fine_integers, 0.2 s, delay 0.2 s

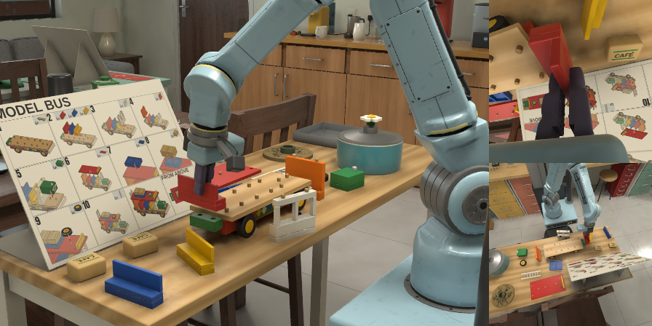R 457 200 124, 18 -1 -98, 8 100 0, 6. Camera -273 1010 485, 59 -76 -28, -79 -62 0
45686,20002,12401,1192,29623,-85,553

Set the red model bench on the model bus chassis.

46751,11683,12473,-232,29651,-81,46
